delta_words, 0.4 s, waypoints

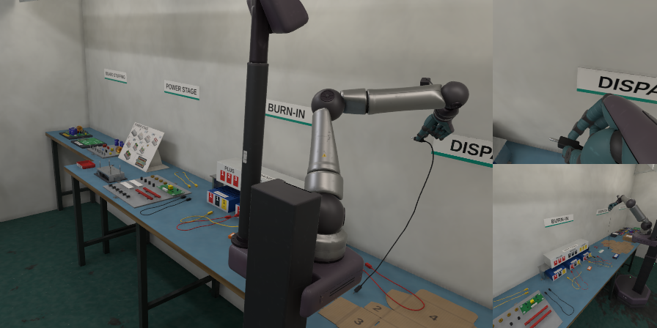R 606 269 1284, -34 83 44, 79 0 61, 1, tips 15 35 124, 16 58 125, 7 45 63, -10 43 56, -22 42 51. Base. Camera 887, 2 29 96, 100 -5 0

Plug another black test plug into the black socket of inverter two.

R right 20 near 110 cw 16 close 1t502515494i503486494r500499500l501500500 B499500500
